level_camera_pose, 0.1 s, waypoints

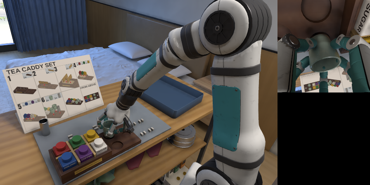R -84 569 647, -36 92 15, -87 -39 30, 54, tips 0 -35 147, 31 -10 146, 20 28 146, -21 29 146, -31 -10 146. Camera 651, 4 51 86, 100 -8 0
R479642412464592515413461530054t500500500i500500500m500500500r500500500l500500500

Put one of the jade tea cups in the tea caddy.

R479643412463592516414460530039t500531484i464510478m475469478r523468478l538511476
